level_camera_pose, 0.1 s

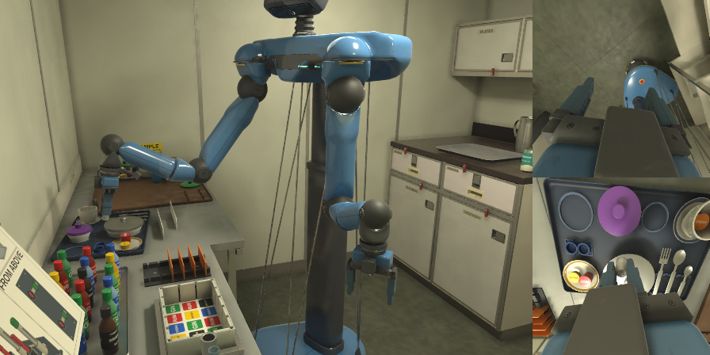R -547 465 1304, -17 98 -8, -46 0 89, 21. L 268 580 957, 0 100 0, -88 0 47, 94. Base. Camera 1445, 0 26 96, 100 1 0
R363616576483598492454500589021 L567645489500600500412500547094 B500500500

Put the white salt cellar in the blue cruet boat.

R365620561491599494445500584017
